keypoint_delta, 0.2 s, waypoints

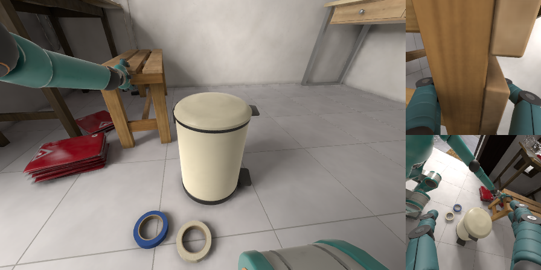R 207 -178 299, -83 55 -3, -31 -41 86, 126, tips 0 -75 146, 12 74 147, -12 74 147. L -336 166 725, -15 19 97, -2 -98 19, 50, tips 0 44 145, 12 -23 144, -12 -22 144. Camera 560, 0 56 83, 100 0 0

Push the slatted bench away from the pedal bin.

R500500500 L500502501500487505501521495t500508500i500481502m500483502
